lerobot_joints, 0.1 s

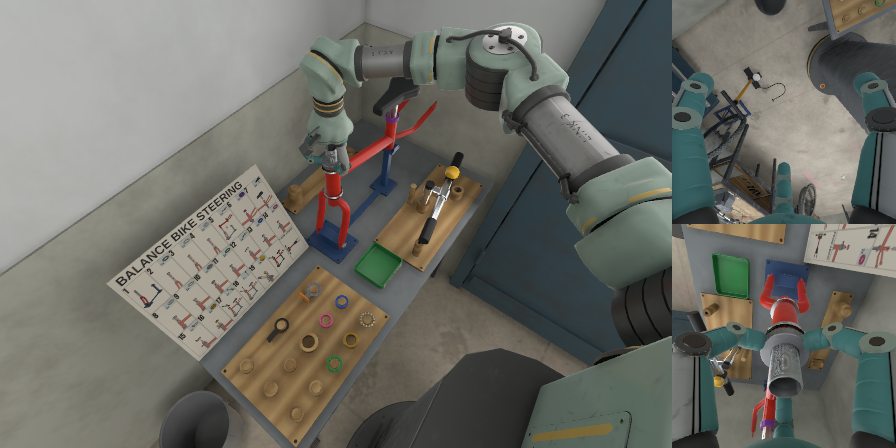R joints 97 46 -111 65 -106 93 -165, 588 -403 322, -1 0 -100, 90 -43 -1, 39, tips 0 -27 133, 24 14 132, -24 14 132. L joints 135 59 -106 102 -114 137 -97, 408 349 594, 0 0 -100, 0 -100 0, 142, tips 0 82 147, 71 -41 147, -71 -41 147. Torso joints 485. Base. Camera 246 47 897, 34 -45 -82, -82 -57 -3
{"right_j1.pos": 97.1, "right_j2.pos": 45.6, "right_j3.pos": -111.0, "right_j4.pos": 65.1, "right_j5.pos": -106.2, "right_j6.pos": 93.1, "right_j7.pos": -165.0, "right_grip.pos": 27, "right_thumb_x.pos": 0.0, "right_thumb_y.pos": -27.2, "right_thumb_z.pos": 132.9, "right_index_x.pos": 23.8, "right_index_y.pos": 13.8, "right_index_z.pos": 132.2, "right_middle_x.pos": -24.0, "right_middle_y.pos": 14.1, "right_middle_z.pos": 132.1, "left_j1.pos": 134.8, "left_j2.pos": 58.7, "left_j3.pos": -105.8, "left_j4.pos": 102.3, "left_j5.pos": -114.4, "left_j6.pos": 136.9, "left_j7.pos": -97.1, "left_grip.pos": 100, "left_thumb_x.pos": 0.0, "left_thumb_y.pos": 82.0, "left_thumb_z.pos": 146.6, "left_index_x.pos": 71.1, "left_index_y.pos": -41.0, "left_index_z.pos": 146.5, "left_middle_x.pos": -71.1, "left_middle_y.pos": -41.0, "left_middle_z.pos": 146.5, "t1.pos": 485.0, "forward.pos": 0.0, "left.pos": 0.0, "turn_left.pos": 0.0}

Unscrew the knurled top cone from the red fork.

{"right_j1.pos": 97.1, "right_j2.pos": 45.9, "right_j3.pos": -110.5, "right_j4.pos": 65.6, "right_j5.pos": -106.3, "right_j6.pos": 92.8, "right_j7.pos": -162.2, "right_grip.pos": 17, "right_thumb_x.pos": 0.0, "right_thumb_y.pos": -23.2, "right_thumb_z.pos": 130.9, "right_index_x.pos": 18.8, "right_index_y.pos": 10.8, "right_index_z.pos": 130.2, "right_middle_x.pos": -19.0, "right_middle_y.pos": 11.0, "right_middle_z.pos": 130.1, "left_j1.pos": 134.8, "left_j2.pos": 58.7, "left_j3.pos": -105.8, "left_j4.pos": 102.3, "left_j5.pos": -114.4, "left_j6.pos": 136.9, "left_j7.pos": -97.1, "left_grip.pos": 100, "left_thumb_x.pos": 0.0, "left_thumb_y.pos": 82.0, "left_thumb_z.pos": 146.6, "left_index_x.pos": 71.1, "left_index_y.pos": -41.1, "left_index_z.pos": 146.5, "left_middle_x.pos": -71.1, "left_middle_y.pos": -41.0, "left_middle_z.pos": 146.5, "t1.pos": 485.0, "forward.pos": -0.1, "left.pos": -0.1, "turn_left.pos": 0.0}
